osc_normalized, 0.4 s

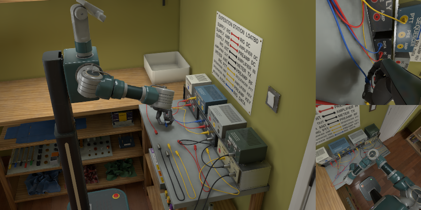R 445 -6 37, -6 -68 -73, 100 -9 0, 0, tips 18 35 106, 20 57 108, 7 43 66, -10 40 59, -21 40 53. Base. Camera 72 -1411 1031, 19 84 -51, 97 -23 -1

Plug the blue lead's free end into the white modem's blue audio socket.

[0.126, 0.438, 0.335, 0.034, 0.001, 0.697, 0.99, -0.001, 0.000, -0.001, 0.000, 0.000, 0.000, 0.000, 0.000, -0.006, 0.000, 0.003, -0.007, -0.002, 0.004, -0.006, 0.000, 0.000, 0.000]
